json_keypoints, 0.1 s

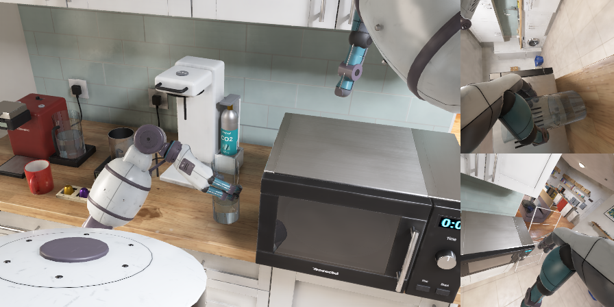R 599 62 623, 0 0 -100, 100 0 0, 119, tips 21 -14 152, 30 130 154, 6 130 155. L 622 534 144, 84 -1 -54, 1 100 -1, 68, tips 23 -13 153, 30 -104 154, 6 -99 154. Camera 119 -321 822, 45 74 -50, 86 -50 2
{"right": {"points": [599.2, 61.5, 742.7, 529.5, 61.8, 622.8, 668.5, 61.5, 622.6], "thumb": [21.3, -13.5, 151.9], "index": [30.0, 129.5, 153.6], "middle": [5.7, 130.2, 154.5]}, "left": {"points": [521.0, 535.5, 208.1, 622.7, 578.2, 143.6, 621.9, 490.1, 144.0], "thumb": [22.6, -12.8, 153.3], "index": [29.6, -103.6, 154.5], "middle": [5.8, -99.1, 154.3]}}

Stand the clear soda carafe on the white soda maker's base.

{"right": {"points": [598.3, 61.0, 743.1, 528.8, 61.2, 623.1, 667.8, 61.0, 623.1]}, "left": {"points": [511.8, 546.6, 209.9, 606.0, 598.0, 144.9, 617.5, 525.3, 145.6], "thumb": [22.2, -41.8, 149.3], "index": [29.0, -84.8, 152.5], "middle": [6.0, -89.0, 152.4]}}
